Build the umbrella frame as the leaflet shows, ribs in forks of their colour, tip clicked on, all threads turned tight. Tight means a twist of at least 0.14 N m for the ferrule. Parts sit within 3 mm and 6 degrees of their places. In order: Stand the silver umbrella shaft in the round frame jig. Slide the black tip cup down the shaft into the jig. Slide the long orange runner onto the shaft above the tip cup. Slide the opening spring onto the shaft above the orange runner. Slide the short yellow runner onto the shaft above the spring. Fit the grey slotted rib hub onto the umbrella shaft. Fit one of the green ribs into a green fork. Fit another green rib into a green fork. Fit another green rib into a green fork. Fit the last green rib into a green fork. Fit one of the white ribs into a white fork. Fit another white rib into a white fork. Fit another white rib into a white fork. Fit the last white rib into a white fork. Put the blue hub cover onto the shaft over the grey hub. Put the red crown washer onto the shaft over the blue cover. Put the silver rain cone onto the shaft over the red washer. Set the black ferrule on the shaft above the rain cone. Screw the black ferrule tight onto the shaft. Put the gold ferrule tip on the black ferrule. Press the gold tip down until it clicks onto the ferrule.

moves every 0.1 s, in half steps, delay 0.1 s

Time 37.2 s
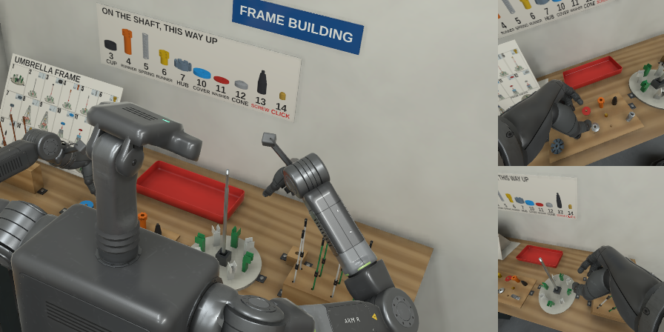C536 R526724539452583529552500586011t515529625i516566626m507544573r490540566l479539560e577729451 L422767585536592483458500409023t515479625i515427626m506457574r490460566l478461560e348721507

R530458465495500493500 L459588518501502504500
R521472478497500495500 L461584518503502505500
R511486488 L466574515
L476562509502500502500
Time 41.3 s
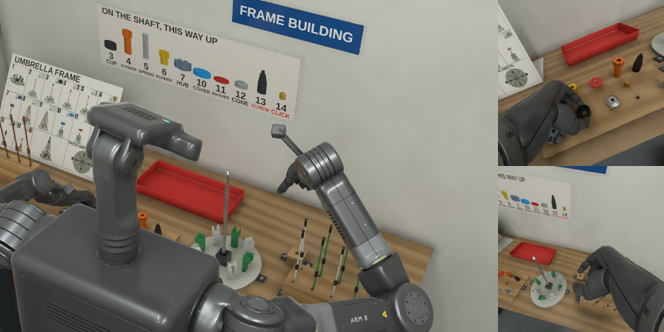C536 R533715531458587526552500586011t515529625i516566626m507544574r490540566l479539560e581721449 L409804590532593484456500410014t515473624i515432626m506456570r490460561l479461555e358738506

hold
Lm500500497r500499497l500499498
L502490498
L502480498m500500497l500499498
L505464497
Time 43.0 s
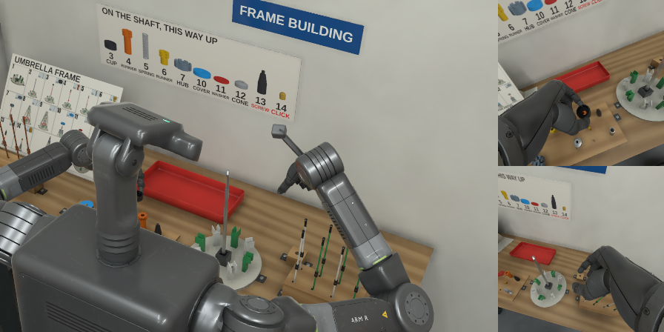C536 R533715531458587526552500586011t515529625i516566626m507544574r490540566l479539560e581721449 L445765580532593485457500410015t514473624i515432626m506455563r490457556l478459551e359730514

L584428473
L583428475
L585428473
L585432473
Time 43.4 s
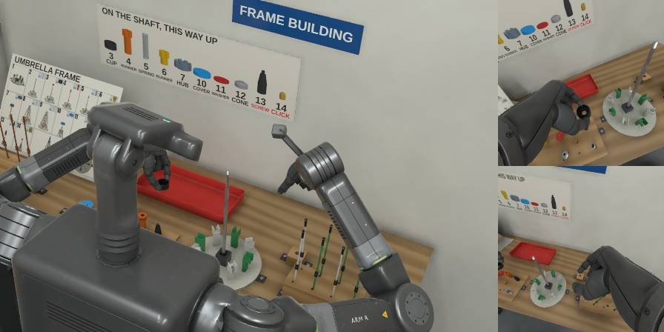C536 R533715531458587526552500586011t515529625i516566626m507544574r490540566l479539560e581721449 L463749575532593485457500410015t514473624i515432626m506455563r490457556l478459551e372732523

L587434474
L587436474
L587438474
L585440475e587468533
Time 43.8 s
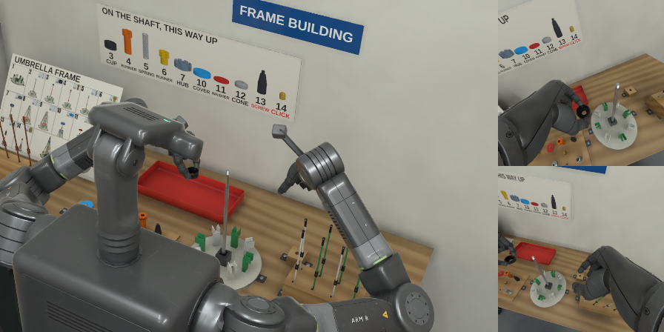C536 R533715531458587526552500586011t515529625i516566626m507544574r490540566l479539560e581721449 L481736570532593485457500410015t514473624i515432626m506455563r490457556l478459551e390730533

L578448478
L561464480
L544482485
L522498492
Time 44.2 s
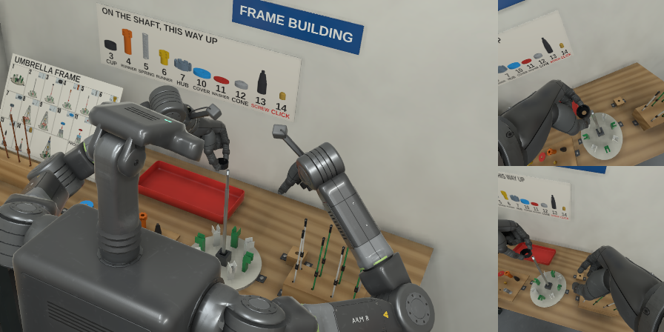C536 R534715531458587526552500586011t515529625i516566626m507544574r490540566l479539560e581721449 L498725565532594484457500410015t514473624i515432626m506455563r490457556l478459551e407724538

L507506497
hold
hold
hold
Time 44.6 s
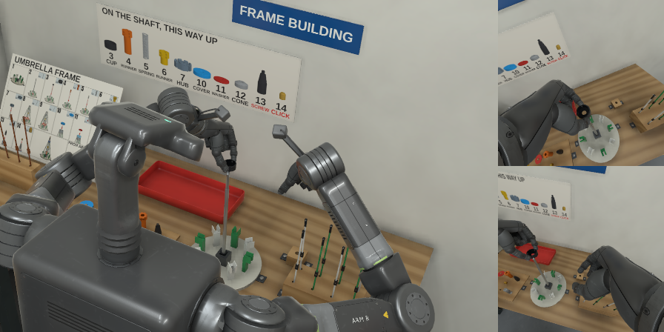C536 R534715531457587526552500586011t515529625i516566626m507544574r490540566l479539560e581721449 L502726564532593484456500410015t514473624i515432626m506455563r490457556l478459551e410724538

hold
hold
L497500497
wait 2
L498498500
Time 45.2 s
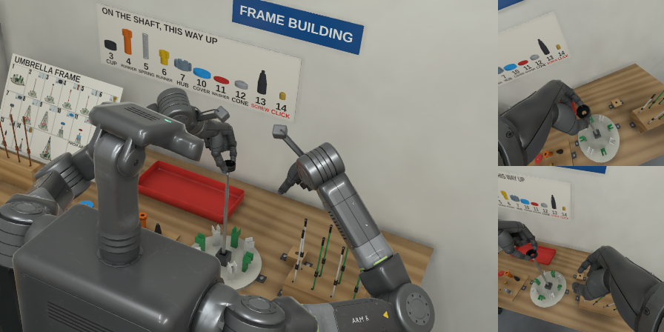C536 R534715531457587526552500586011t515529625i516566626m507544574r490540566l479539560e581721449 L501726564532593485457500410015t514473624i515432626m506455563r490457556l478459551e409724538

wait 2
L498500498498500500500
L495502497
L495504495498500498500
L497506495
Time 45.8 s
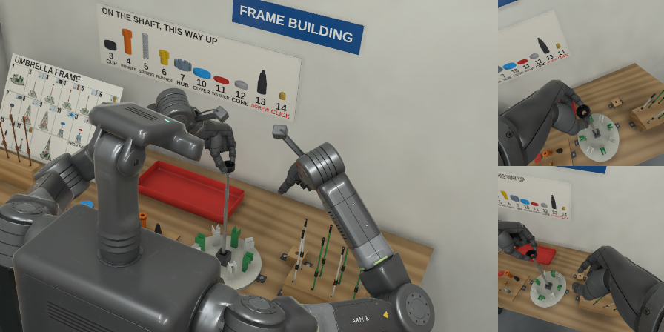C536 R534715531457587526552500586011t515529625i516566626m507544574r490540566l479539560e581721449 L501727564532593484457499410015t514473624i515432626m506455563r490457556l478459551e409725538

L498508498
L500506500
L500504498
hold
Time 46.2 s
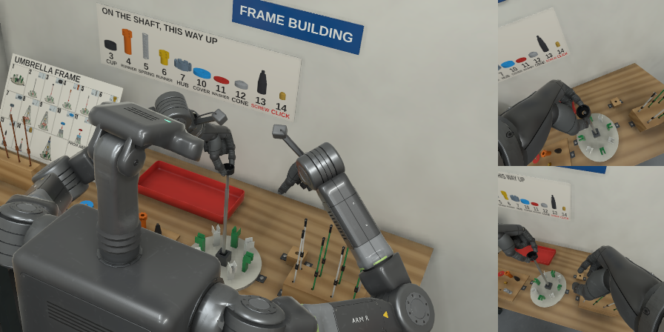C536 R534715531457587526552500586011t515529625i516566626m507544574r490540566l479539560e581721449 L501729564533593483457499410015t514473624i515432626m506455563r490457556l478459551e408726538

hold
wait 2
L498514498
L498534500
L498562500
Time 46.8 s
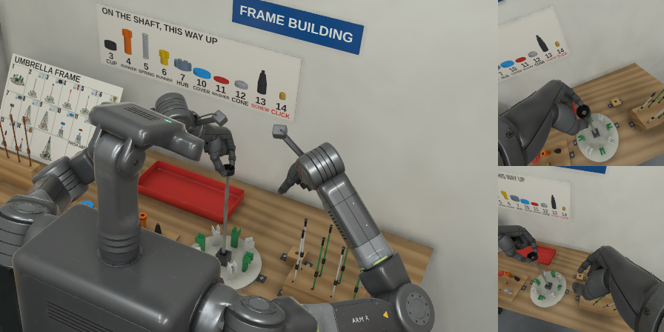C536 R534715531457587526552500586011t515529625i516566626m507544574r490540566l479539560e581721449 L501730564533593483457499410015t514473624i515432626m506455563r490457556l478459551e408727537

L498582498
L498598498
L498606500502500500500
L498610498e478542471
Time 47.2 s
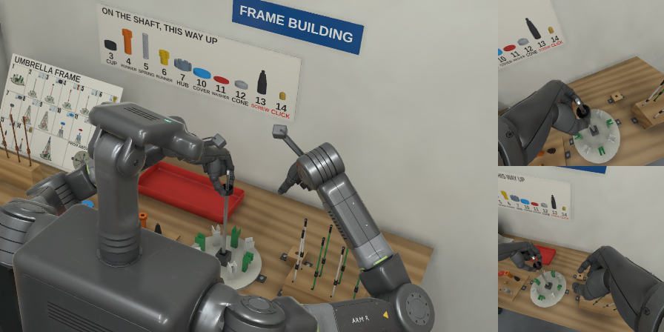C536 R534715531457587526552500586011t515529625i516566626m507544574r490540566l479539560e581721449 L501747564533593483456499410015t514473624i515432626m506455563r490457556l478459551e404736533

L498608498
L498610498
L498608498
L498602498
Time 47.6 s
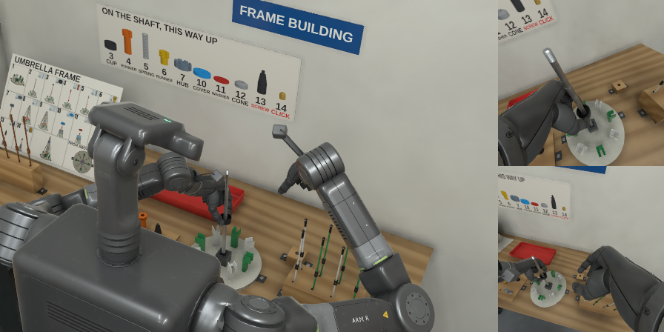C536 R534715531458587526552500586011t515529625i516566626m507544574r490540566l479539560e581721449 L501771564533593484456499410015t514473624i515432626m506455563r490457556l478459551e400745526

L498590500
L498568498
L498546498
L500524498
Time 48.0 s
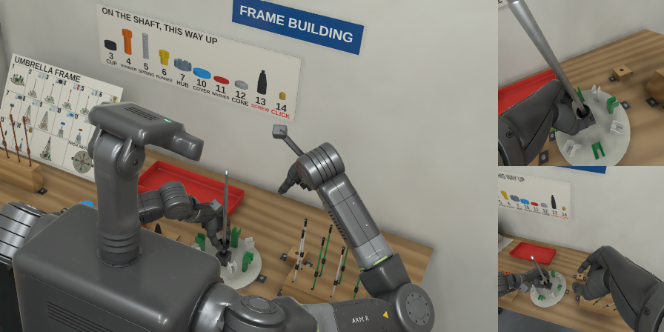C536 R534715531458587526552500586011t515529625i516566626m507544574r490540566l479539560e581721449 L501791564533593484456499410015t514473624i515432626m506455563r490457556l478459551e400752520

L500510500
hold
hold
hold
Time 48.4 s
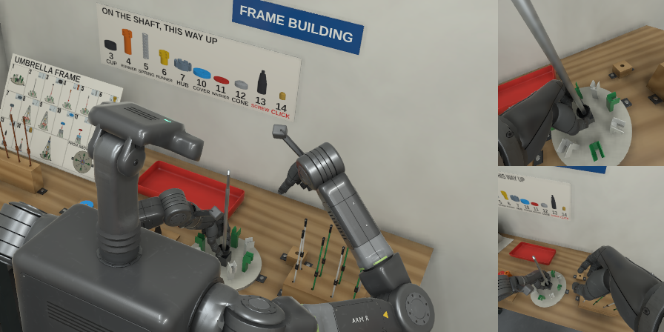C536 R534715531458587526552500586011t515529625i516566626m507544574r490540566l479539560e581721449 L501795564533593484456500410015t514473624i515432626m506455563r490457556l478459551e401753519

hold
hold
hold
hold
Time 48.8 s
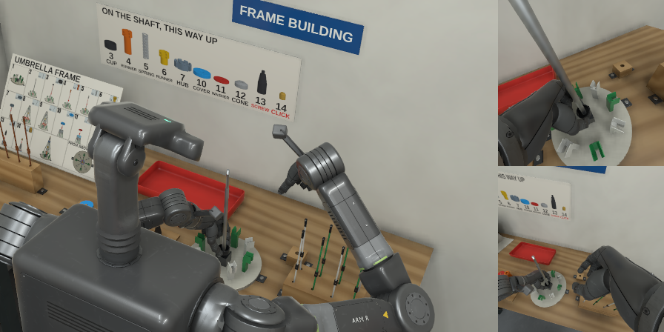C536 R534715531457587526552500586011t515529625i516566626m507544574r490540566l479539560e581721449 L501795564533593484456500410015t514473624i515432626m506455563r490457556l478459551e401753519

hold
hold
hold
hold
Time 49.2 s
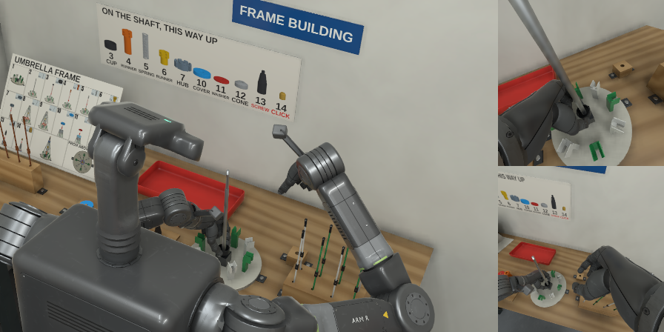C536 R534715531457587526552500586011t515529625i516566626m507544574r490540566l479539560e581721449 L501794564533593484456500410015t514473624i515432626m506455563r490457556l478459551e401753519

L498498500500502500500t500494499i501507499
Lt499500500i500501500
Lt500501500i500499500
Lt500501500i500498500
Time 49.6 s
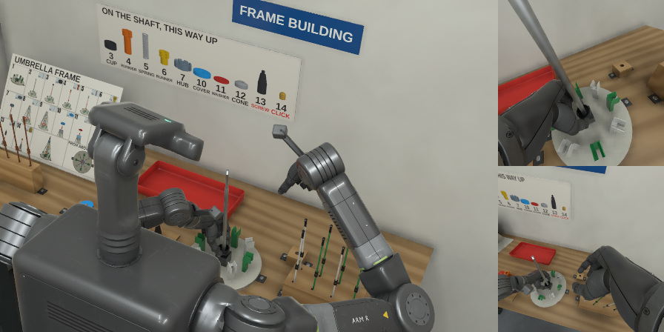C536 R534715531457587526552500586011t515529625i516566626m507544574r490540566l479539560e581721449 L501794564533593483456500410016t514474625i514432626m506455563r490457556l478459551e400753520

Lt500502500i500498500
Lt500503500i500497500
Lt500504500i500496500m500501504r500502503l500501502
Lt501503500i501498500m500500506r500503504l501502505
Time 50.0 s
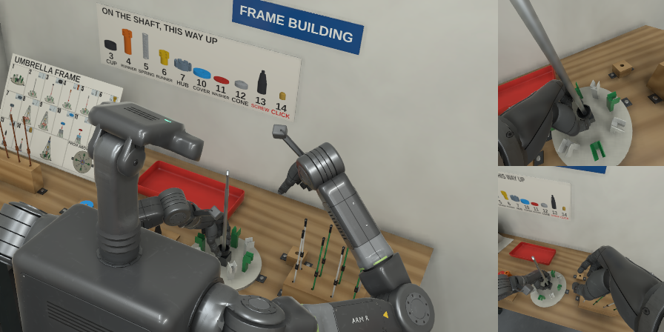C536 R534715531457587526552500586011t515529625i516566626m507544574r490540566l479539560e581721449 L501795564532593483456500410020t514477625i514428626m506455563r490457556l478459551e400753520

Lm500500506r500502506l500501504
Lm500500506r500500504
Lm500501505r500500503l500500502
Lr500500502
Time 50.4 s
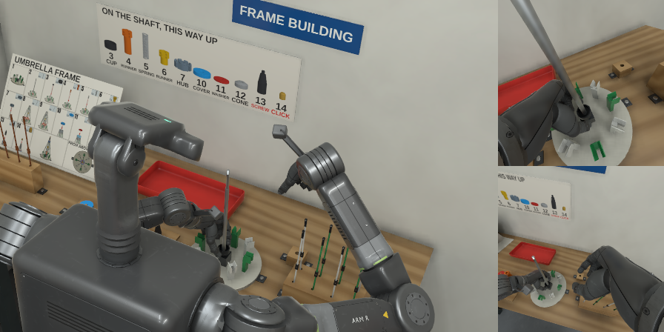C536 R534715531457587526552500586011t515529625i516566626m507544574r490540566l479539560e581721449 L501795564532593483456500410023t515479625i515427626m506456571r490459562l478460556e400753520

Lm500500502r500500502
Lr500500502l501500502
L498494498r500500502
L494488499
L489478504l500500501
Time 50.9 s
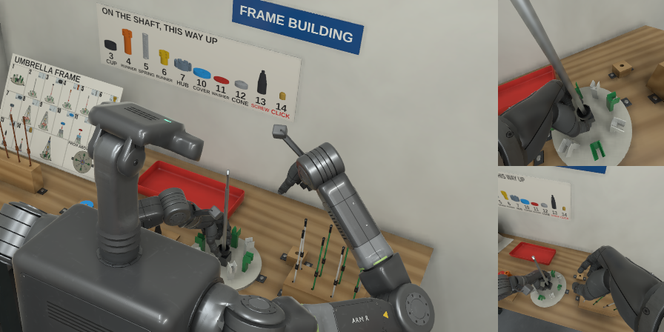C536 R534715531457587526552500586011t515529625i516566626m507544574r490540566l479539560e581721449 L500794564532593483456499410023t515479625i515427626m506457574r490459565l479460559e400753520

L487466505e485484513
L480458508
L471452510502504500500
L460448514502510500500t500497499i500504499
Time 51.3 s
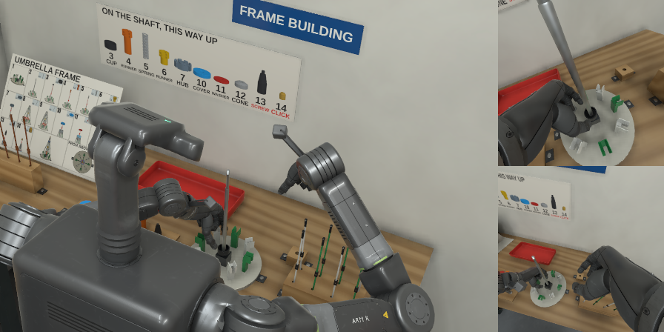C536 R534715531457587526552500586011t515529625i516566626m507544574r490540566l479539560e581721449 L497787565532593484456500410023t515479625i515427626m506457574r490459566l478460559e397750522

L448446522500516500500t500493499i500508499m500500499r500500499l501500499
L434456529500516500500t500498500i500503500m500500501r500500501l501500500
L421472536500516500500t500496499i500505499m500500499r500500499
L414490539500512500500t500501500i500498500m500500501r500500501
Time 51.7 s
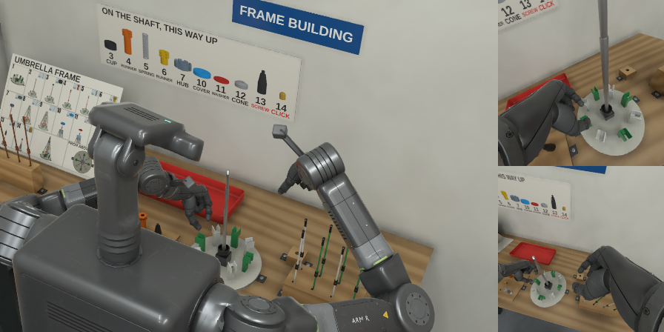C536 R534715531457587526552500586011t515529625i516566626m507544574r490540566l479539560e581721449 L485777571530593481446500416016t515475624i516432625m506457574r490459566l479460559e388743525

L410502546500506500500
L410512546t500502501
L408514548500502500500
L410516546
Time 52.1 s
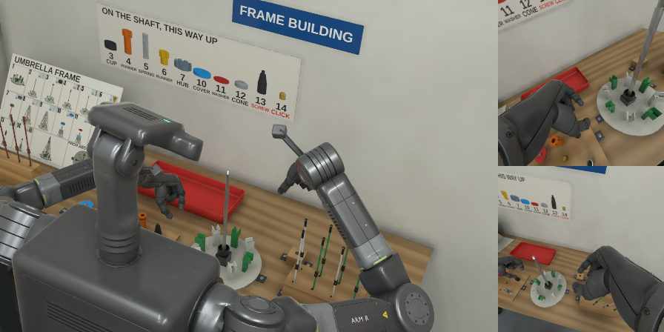C536 R533715531458587526552500586011t515529625i516566626m507544574r490540566l479539560e581721449 L465779581529593480443500418017t515476624i516431625m507457574r490459566l479460559e376737523

L412516547500502500500
L424518539
L440522530500502500500
L459522518
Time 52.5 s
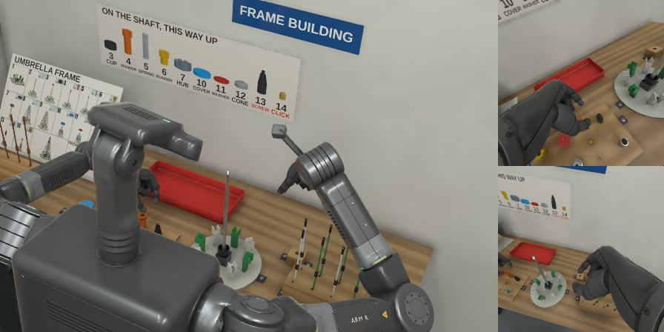C536 R533715531458587526552500586011t515529625i516566626m507544574r490540566l479539560e581721449 L448783590529593479441500419018t515476625i516431625m507457574r490459566l479460559e370734521

L480518508e498498500
L493512503
hold
hold
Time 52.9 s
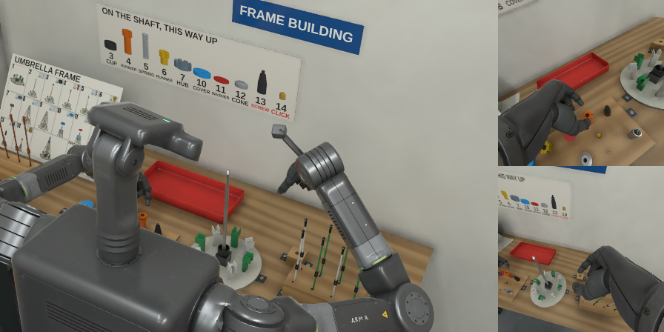C536 R533715531458587526552500586011t515529625i516566626m507544574r490540566l479539560e581721449 L443787592529593479441500419018t515476625i516431625m507457574r490459566l479460559e369734520

hold
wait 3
L503496497
hold
hold
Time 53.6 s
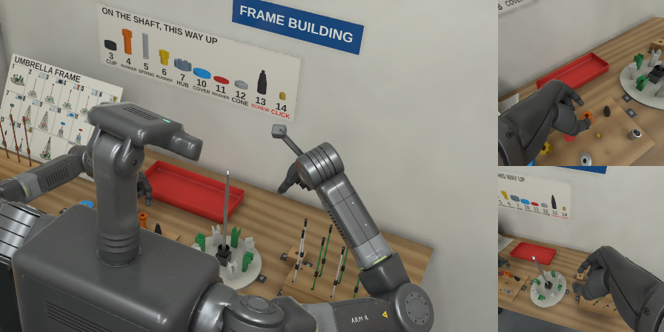C536 R533715531458587526552500586011t515529625i516566626m507544574r490540566l479539560e581721449 L444787592529593479441500419018t515476625i516431625m507457574r490459566l479460559e369734520

hold
L500506498
L503514497
L503524495
L501530494502500502500
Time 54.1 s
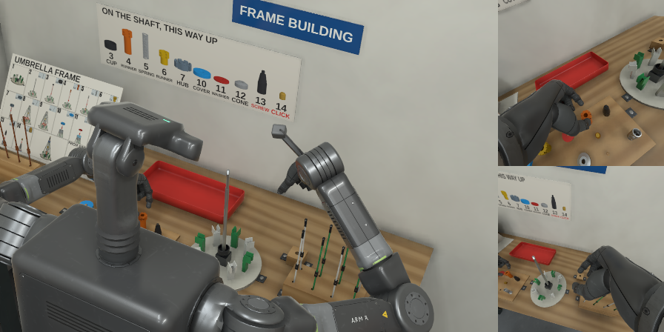C536 R533715531458587526552500586011t515529625i516566626m507544574r490540566l479539560e581721449 L444789592529593479441500419018t515476625i516431625m507457574r490459566l479460559e370735520

L501530496
L501528496
L500528498
L500526498
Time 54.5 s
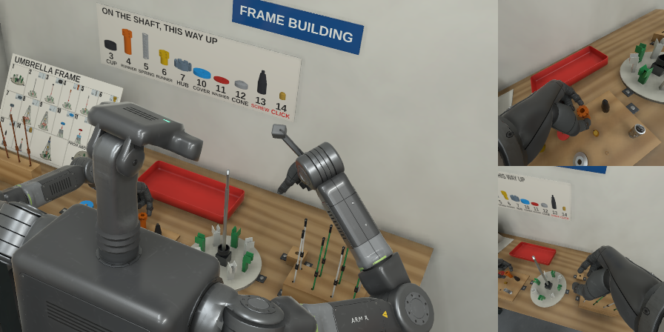C536 R533715531458587526552500586011t515529625i516566626m507544574r490540566l479539560e581721449 L444796591528594479441500419018t515476625i516431625m507457574r490459566l479460559e372738520

L502516498
L500508498
hold
hold
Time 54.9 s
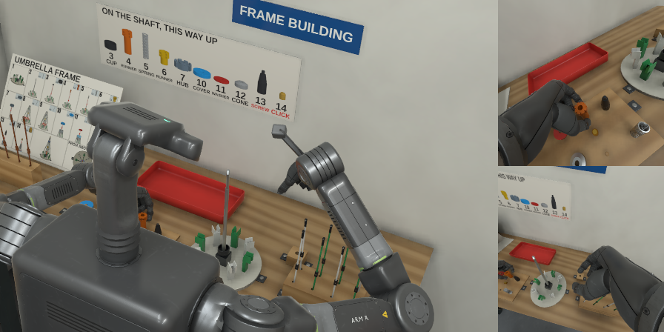C536 R533715531458587526552500586011t515529625i516566626m507544574r490540566l479539560e581721449 L444800591528594479441500419018t515476625i516431625m507457574r490459566l479460559e373739519

Lt500496500i499502500
Lt500494500i499504500
Lt500494500i500505500
Lt500495500i500505500
Lt500495500i501505500
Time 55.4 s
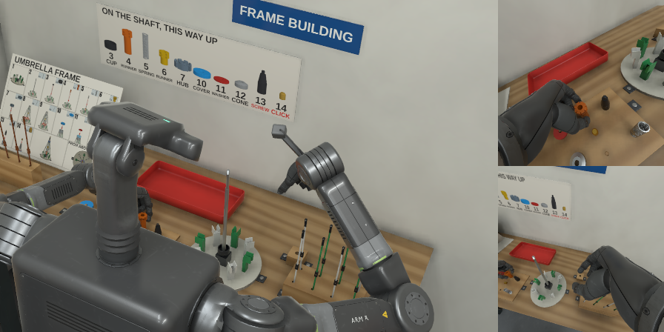C536 R533715531458587526552500586011t515529625i516566626m507544574r490540566l479539560e581721449 L444800591528594479441500419011t515471625i515434625m507457574r490459566l479460559e373740519

Lt500495500i501505500
Lt500495500i501505500
Lt500497499i500504499
Lt501493497i501508497m500500498r500500498l500500499
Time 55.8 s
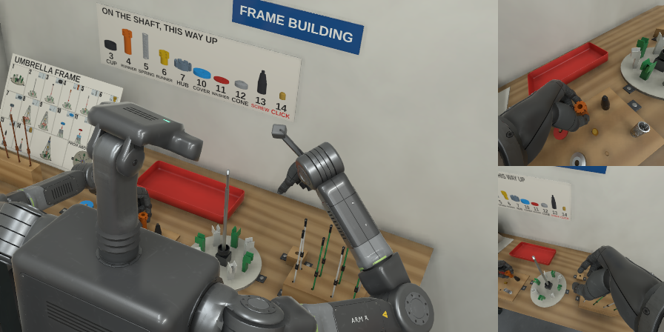C536 R533715531458587526552500586011t515529625i516566626m507544574r490540566l479539560e581721449 L444800591528594479441500419005t515467625i516438626m507457574r490459566l479460559e373740519

Lt501488496i501511496m500500497r500500497l500500497
Lt501488496m500500497
L500498498m500500497r500500497l501500497
Lm500500497r500500497
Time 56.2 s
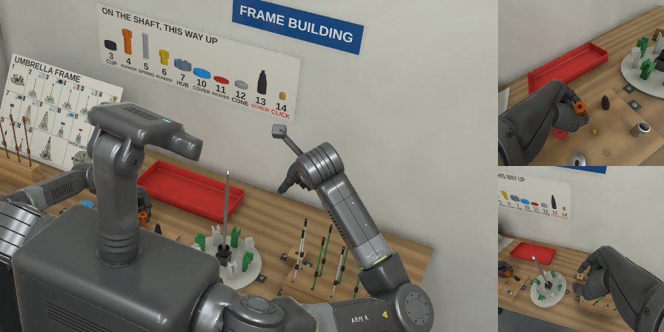C536 R533715531458587526552500586011t515529625i516566626m507544574r490540566l479539560e581721449 L444800591528594479441500419004t515466624i515439625m507456572r490460563l479460557e373740519

Li502511497m500500497l501499498
Lm500500497r500500497l500500498
L500496498
L500490498m500500497r500499497l500500498
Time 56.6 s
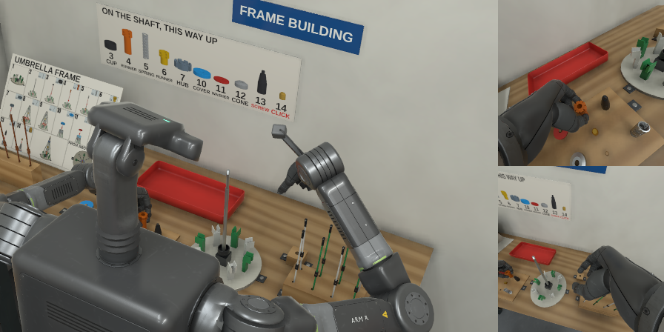C536 R533715531458587526552500586011t515529625i516566626m507544574r490540566l479539560e581721449 L444800591528594479441500419004t515466624i516439626m507456568r490460560l479460554e373740519

L500480498
L502464498m500500497r500499498l500499498
L507450495498498498500
L520434492m500499498r499499499l500499499
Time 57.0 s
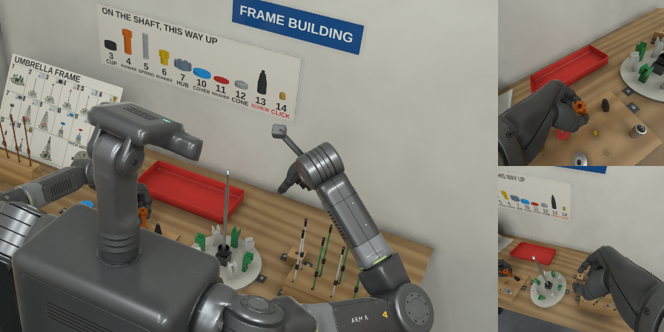C536 R533715531458587526552500586011t515529625i516566626m507544574r490540566l479539560e581721449 L445795591528594479441500419004t515466624i516439626m507456565r490459557l479459552e372738519

L533422489500498500500
L548416484500496500500
L558412476500494500500r500499499
L563410473500494500500
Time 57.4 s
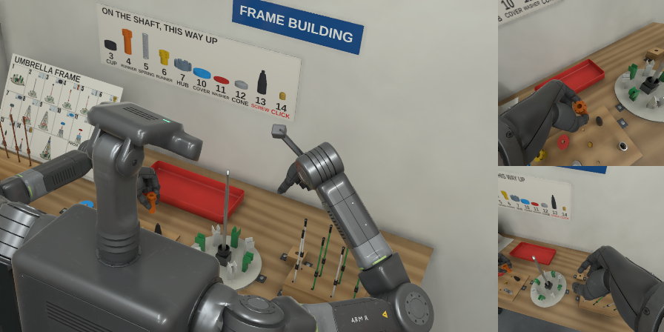C536 R533715531458587526552500586011t515529625i516566626m507544574r490540566l479539560e581721449 L453779589530593480443500418004t515466624i516439626m507455563r490458557l478459551e370734521

L564408471500494500500
L564410469500492500500e525478528
L564410469500492500500
L564412471500492500500
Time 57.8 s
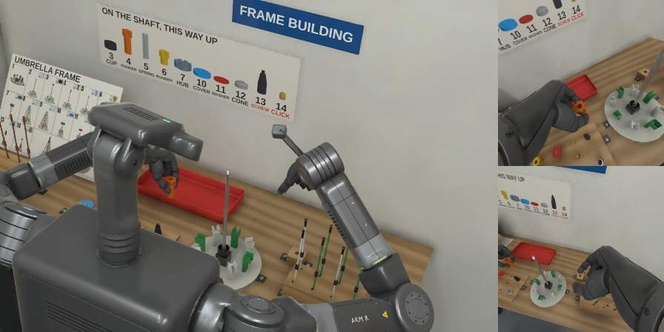C536 R533715531458587526552500586011t515529625i516566626m507544574r490540566l479539560e581721449 L466760583531593482448500415004t515466624i516439626m507455563r490457556l478459551e374730526

L564412471500492500500
L564412471498494500500
L564410469500494500500
L564414467500494500500
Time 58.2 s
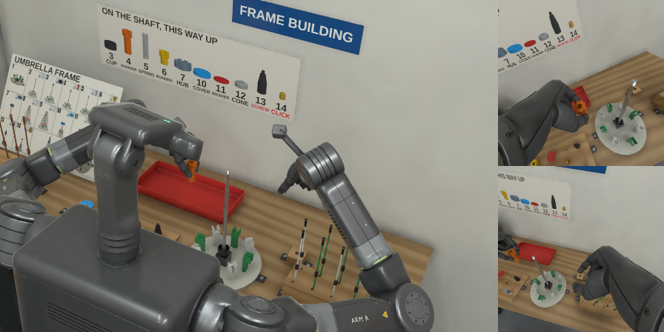C536 R533715531458587526552500586011t515529625i516566626m507544574r490540566l479539560e581721449 L480741577532593483453500412004t515466624i516439626m507455563r490457556l478459551e384726533

L566416461500494500500
L564424459
L561436456500498500500
L549456461
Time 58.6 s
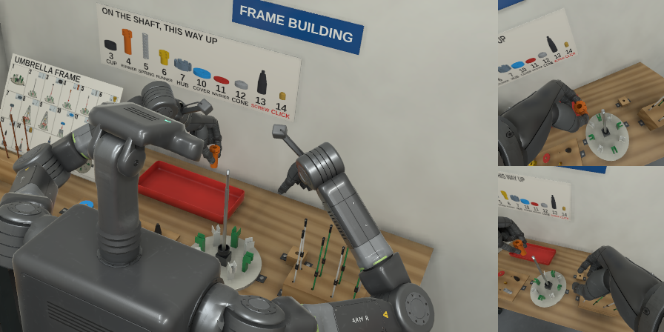C536 R534715531458587526552500586011t515529625i516566626m507544574r490540566l479539560e581721449 L494724569532593484456500410004t515466624i516439626m507455563r490457556l478459551e398719539

L535478471
L517496485
L505506495t502489497m500500499
L498506498
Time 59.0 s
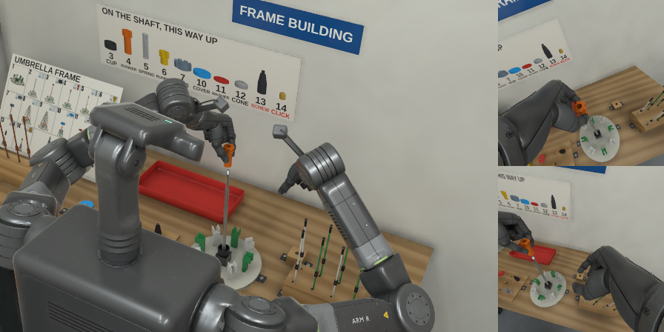C536 R534715531457587526552500586011t515529625i516566626m507544574r490540566l479539560e581721449 L501721564532593485457500410004t515466624i516439626m507455563r490457556l478459551e407717541

hold
hold
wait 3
L496500499
hold
